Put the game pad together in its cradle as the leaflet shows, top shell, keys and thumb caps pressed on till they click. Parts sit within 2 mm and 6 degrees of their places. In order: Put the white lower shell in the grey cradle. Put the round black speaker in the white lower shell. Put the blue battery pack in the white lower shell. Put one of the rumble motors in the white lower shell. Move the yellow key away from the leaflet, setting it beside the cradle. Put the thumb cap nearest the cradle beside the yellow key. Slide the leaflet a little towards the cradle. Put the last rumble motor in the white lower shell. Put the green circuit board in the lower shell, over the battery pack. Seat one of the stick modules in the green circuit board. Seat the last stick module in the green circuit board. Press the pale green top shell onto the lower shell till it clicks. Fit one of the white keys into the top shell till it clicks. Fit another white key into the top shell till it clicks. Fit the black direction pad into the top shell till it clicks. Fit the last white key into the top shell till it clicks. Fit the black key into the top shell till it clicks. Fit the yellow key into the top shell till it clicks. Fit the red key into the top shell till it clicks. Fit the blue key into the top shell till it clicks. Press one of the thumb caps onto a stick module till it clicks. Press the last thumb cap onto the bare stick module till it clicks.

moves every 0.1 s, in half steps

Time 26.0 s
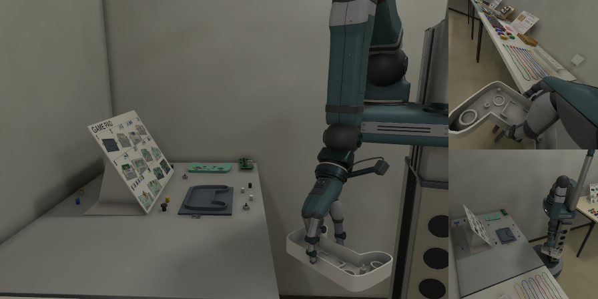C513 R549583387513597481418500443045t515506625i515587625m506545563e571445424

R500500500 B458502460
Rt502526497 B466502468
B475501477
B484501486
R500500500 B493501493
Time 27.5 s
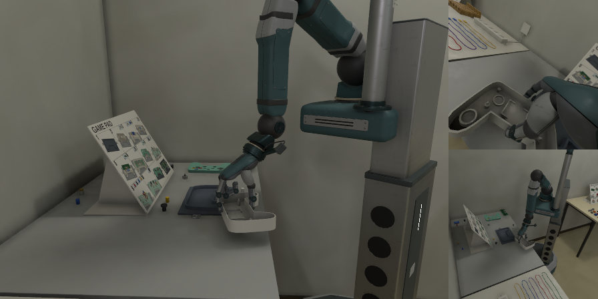C513 R507583440505597477402500481045t516506624i515587625m506545563e538445471

B558496440
B550497448
R502498498 B542497458
B531498469
B519498483
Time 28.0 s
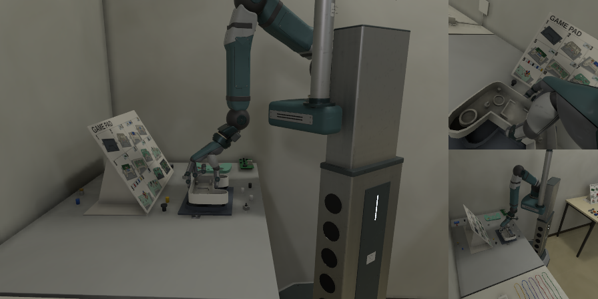C513 R481583486500597476400500502045t516506624i515587625m506545563e519445504

R502498496
hold
hold
R500500502
hold
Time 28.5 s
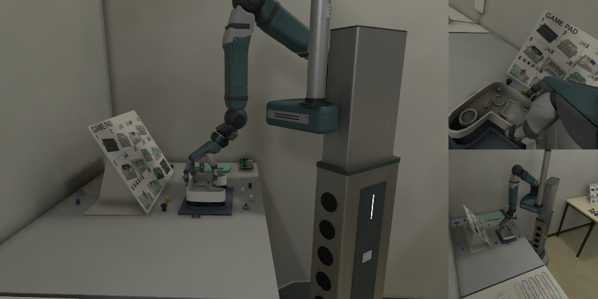C513 R480583488500597477400500503045t516506624i515587625m506545563e518445506

hold
R502512506500502500500 B500500500
R503522514
R501526514500502500500
R501524510500502500500
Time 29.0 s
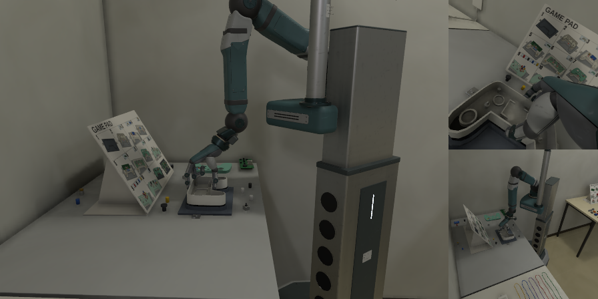C513 R481587490499597477400500504045t516506624i515587625m506545563e516449506

R500520504
R502520502
R502520502
R500514502
hold
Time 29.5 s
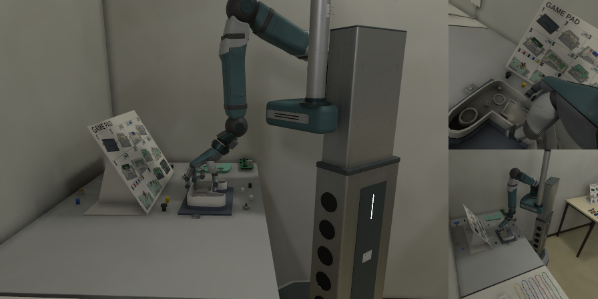C513 R480590491499597477400500505045t515506624i515587625m506545563e514451506

hold
R500494500
R502484500
R502486500
hold
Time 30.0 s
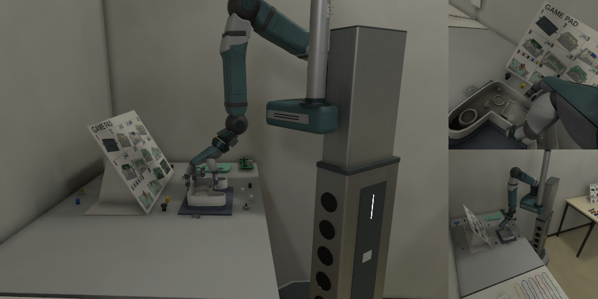C513 R481588491499597477400500505045t516506624i515587625m506545563e515449506

hold
hold
R498502500498502502500
R498502502498502506500
R496502504
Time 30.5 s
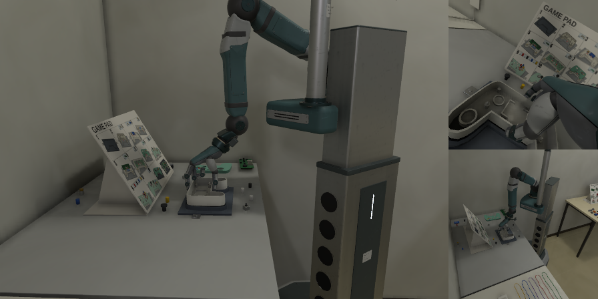C513 R480588491497597476400498505045t516506624i515587625m506545563e515450506

R496502502
hold
R498502496
hold
R502502496
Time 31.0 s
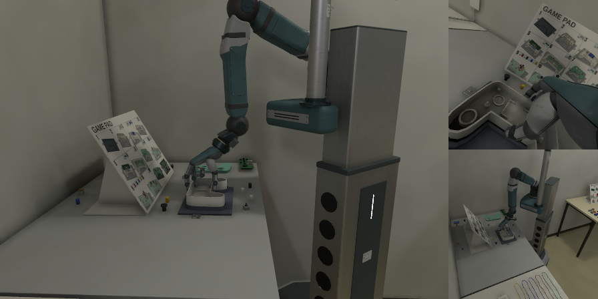C513 R480588491496597476400498505045t516506624i515587625m506545563e514451506

R504502498
R504502500500500500500
R504500504
R502500506500502500500
R498500506
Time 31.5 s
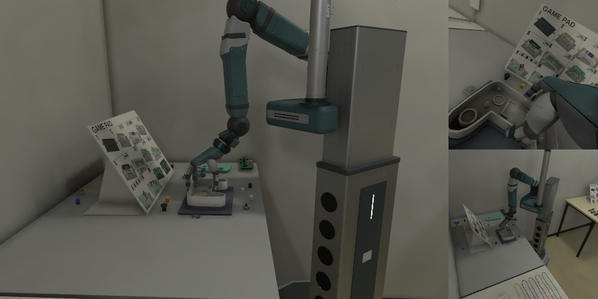C513 R481589491496597475400497506045t516506624i516587625m506545563e514451507

R496502504
R496500502
R494500500
R496502498
R500502498
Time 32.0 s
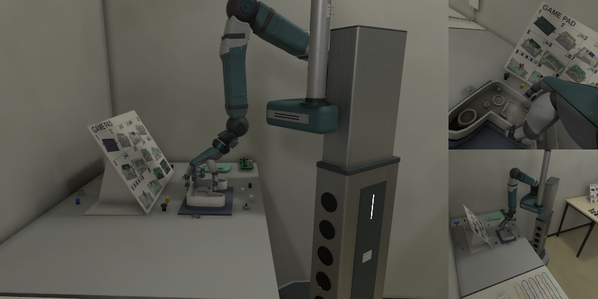C513 R480589491497597476400498506045t516506624i516586625m506545563e514451506

R500508498
R500514500
R500510500
hold
hold
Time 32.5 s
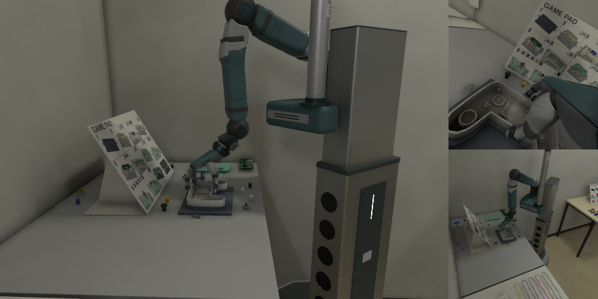C513 R480591491496597475400498506045t516506624i516586625m506545563e513453506

Rt501513500i500488500
Rt500499500i500499500
Rt500498500i500502500
Rt500496500i500504500
Rt500495500i500507500m500499503
Rm500499507
Rt500499500i500502500m500498507
Rm500499507
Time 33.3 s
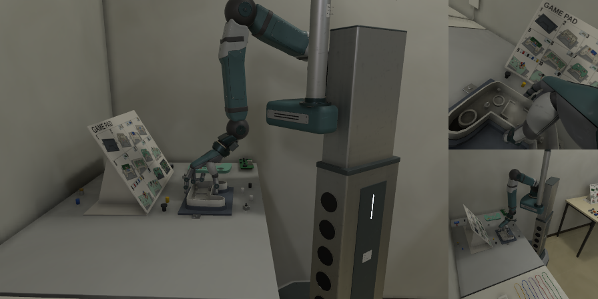C513 R480591491496597475400498506054t515499624i515594625m506543568e513453506

Rm500500505
hold
Rm500501502
hold
hold
R500478504
